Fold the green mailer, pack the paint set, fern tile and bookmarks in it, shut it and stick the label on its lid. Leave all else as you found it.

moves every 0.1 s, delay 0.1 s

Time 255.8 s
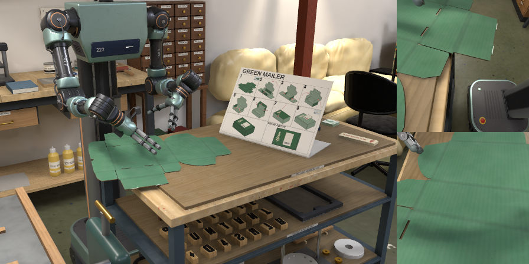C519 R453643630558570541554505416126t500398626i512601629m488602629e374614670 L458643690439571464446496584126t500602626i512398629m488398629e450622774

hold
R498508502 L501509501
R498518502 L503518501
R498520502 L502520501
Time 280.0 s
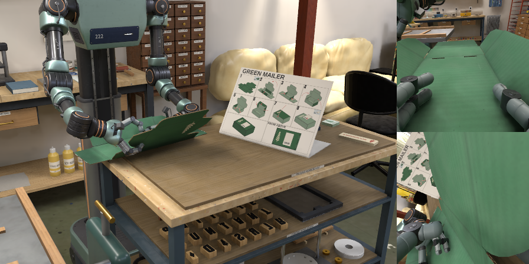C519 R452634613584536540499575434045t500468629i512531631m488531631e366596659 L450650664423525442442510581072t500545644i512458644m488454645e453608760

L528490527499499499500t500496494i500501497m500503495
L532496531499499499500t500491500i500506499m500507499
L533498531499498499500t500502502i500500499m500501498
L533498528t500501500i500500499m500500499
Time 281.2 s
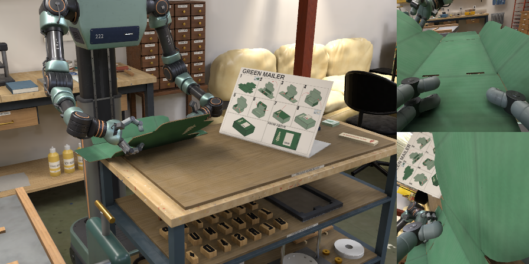C519 R452633614584534541503574433045t500468629i512531631m488531631e366595658 L477651688426524437439514578054t500536634i512465635m488465634e472605779

R496494510487489489500 Lm500499502
R492494510487490489500 Lt500501501
R490494510487491489500 Lm500498502
R490495510487491489500
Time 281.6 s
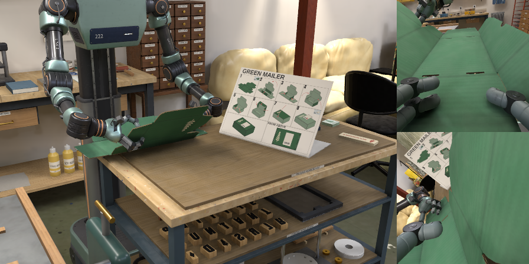C519 R450631619582529549525560424045t500468629i512531631m488530631e366595658 L477651688426524437439514578054t500536634i512465635m488466634e472605779

R490496510487491489500
R490496510487491488500 Lm500497503
R490497510487491488500 Lt500501501
R490498511487491489500i500498499
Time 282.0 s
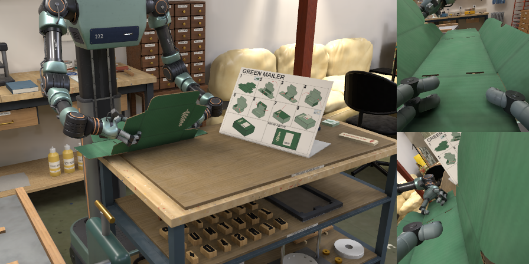C519 R445629623580526554543539418046t500468629i512532631m488530631e363597660 L477651688426525437439514578054t500536634i512465635m488465634e472605779

R490499510486492489500
R490501510486492489500 Lt500502500m500496502
R490502510487492489500
R491501510487491489500i500497500
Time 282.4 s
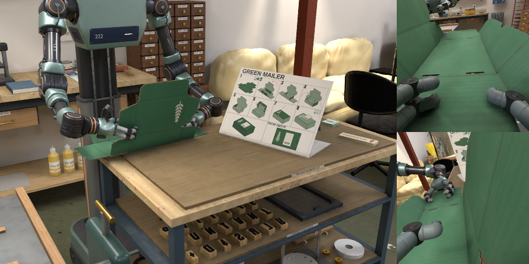C519 R440628628577524559557514419045t500468629i512532631m488530631e359598662 L477651688426525437439515578054t500536634i512465635m488466635e472605779

R492502509488492489500
R495502505492495493500 Lm500495503
hold
R501500500i500497499 Lt500502501
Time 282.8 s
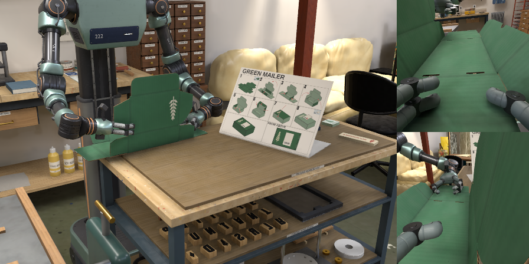C519 R437629631574523563566492425045t500468629i512531631m488530631e358599663 L477651688426525437439515578054t500536634i512465635m488466635e472605779

Lm500494503
R500500501499500499500
R497502504494498496500
R492504508489495492500 Lm500493502
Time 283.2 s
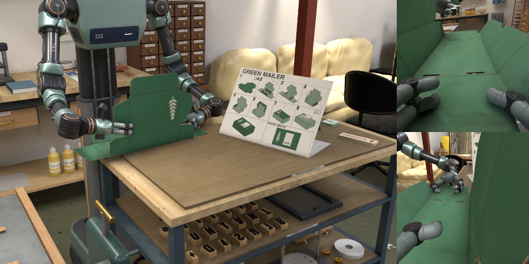C519 R436629632574523563566490426045t500468629i512531630m488530631e358599663 L477651688426524437439515578054t500536634i512465635m488466635e472605779

R490505511486494489500
R489507512484495489500
R490508512484495490500 Lm500493502
R490509512484495490500i500497500 Lt500502500
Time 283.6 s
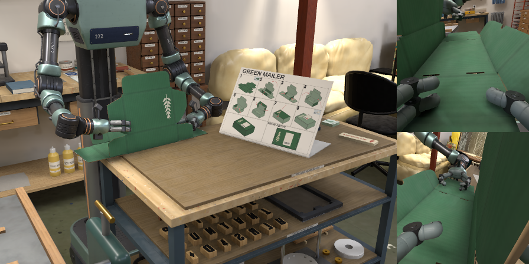C519 R432632636573525564568465436045t500468629i512531630m488530631e353601667 L477651688426525437439515578054t500536634i512465635m488465635e472605779

R491510510484495491500 Lm500492502
R490511509483494492500
R491511508483493495500
R492512507482493497500
